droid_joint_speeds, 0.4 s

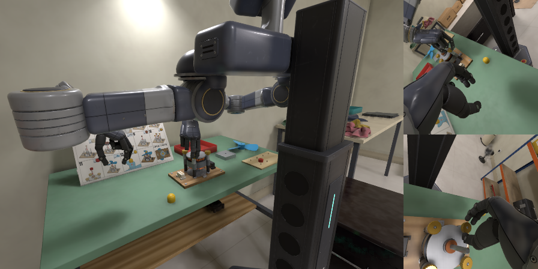R joints 1 78 -80 91 104 -84 -63, 282 103 120, 12 0 -99, -87 48 -11, 25, tips 14 26 125, 24 66 125, 6 66 125, -10 40 62, -21 39 56. L joints 88 89 -86 89 125 -104 -104, 320 386 152, 1 0 -100, 35 94 0, 40, tips 15 -19 124, 24 -74 125, 7 -74 125, -10 -40 66, -22 -39 59. Torso joints 527. Base. Camera -312 503 388, 78 -58 -26, -60 -80 -2

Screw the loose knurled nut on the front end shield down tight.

[-0.37, 0.06, -0.02, -0.44, 0.18, -0.58, -1.24, 0.76, 0.001, 0.002, -0.003, 0.000, 0.000, 0.000, 0.000, 0.000, 0.000, 0.000, 0.000, 0.006, -0.001, -0.001, 0.003, 0.00, 0.01, 0.01, 0.01, 0.01, 0.00, 0.01, 0.58, 0.000, 0.000, 0.000, 0.000, 0.000, 0.000, 0.000, 0.000, 0.000, 0.000, 0.000, 0.000, 0.000, 0.000, 0.000, -0.002, 0.000, 0.000, 0.000]
